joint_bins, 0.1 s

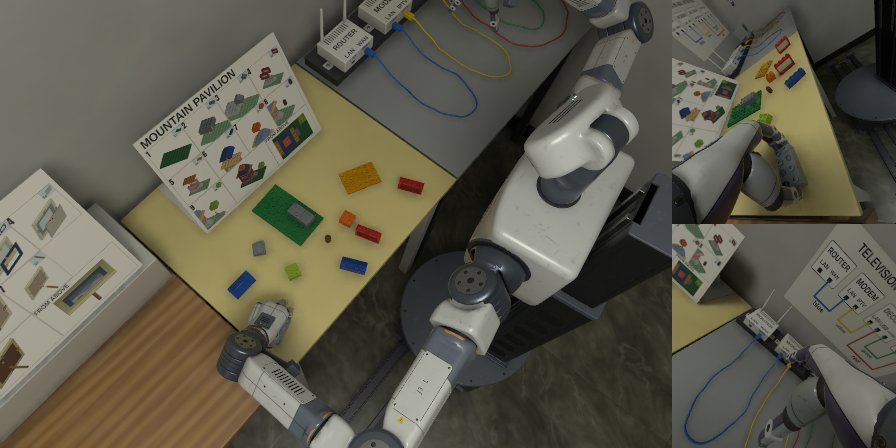R joints -3 82 40 127 85 -94 31, 402 -399 255, 0 0 -100, 100 0 0, 96, tips 15 -12 123, 21 106 124, 4 106 125, -13 107 122, -28 104 102. L joints 58 93 -72 99 128 -68 -85, 392 449 29, 0 0 -100, -20 98 0, 58, tips 15 -10 124, 24 -82 125, 7 -83 125, -9 -40 58, -21 -40 53. Torso joints 558. Base. Camera 148 585 1252, 21 -32 -92, -83 -56 0

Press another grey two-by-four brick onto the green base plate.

128 128 128 128 128 128 128 255 128 128 128 128 128 128 128 128 128 128 128 128 128 128 128 129 129 131 136 124 135 147 113 128 128 128 128 128 128 128 128 128 128 128 128 128 128 128 128 128 128 128
